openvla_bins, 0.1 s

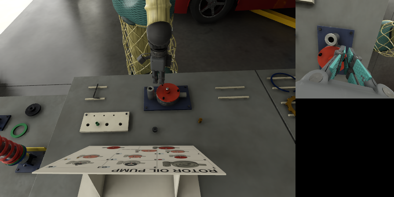R 50 -88 724, 5 58 81, 18 -80 57, 9. Base. Camera 632, -6 -59 -81

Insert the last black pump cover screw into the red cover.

128 128 129 128 128 128 0 128 128 128
